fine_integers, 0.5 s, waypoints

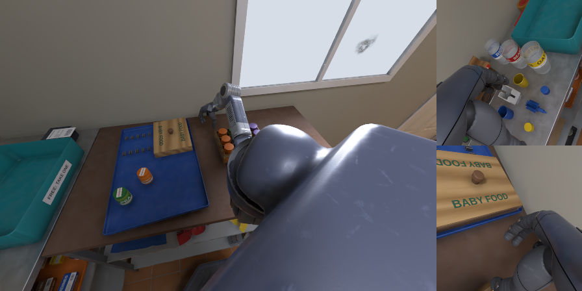R 487 -577 130, 1 2 -100, 100 -6 0, 56, tips 15 11 125, 24 82 126, 6 82 126, -10 40 64, -22 40 56. L 429 355 346, 0 0 -100, -99 -15 0, 96, tips 15 12 123, 21 -106 124, 4 -106 125, -13 -107 122, -28 -104 102. Base. Head -56 47. Camera 77 -66 663, 38 -56 -73, -83 -56 0
48660,-57656,12986,-22845,-21438,-238,5626,1499,1105,12470,2353,8247,12579,600,8215,12576,-1024,4042,6425,-2211,3965,5650,42940,35502,34629,23776,-20525,-14,9600,1505,1199,12309,2111,-10566,12423,400,-10620,12530,-1255,-10690,12154,-2815,-10437,10222,0,0,0,-9750,8236

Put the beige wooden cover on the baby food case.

66196,-47481,12364,-25490,-18310,-7,5668,1513,1124,12468,2350,8268,12580,599,8146,12577,-1025,4055,6603,-2136,3860,5948,42940,35530,34629,23771,-20521,-28,9600,1505,1199,12309,2111,-10567,12423,400,-10620,12530,-1255,-10690,12154,-2815,-10437,10222,13,0,-2,-9750,8236
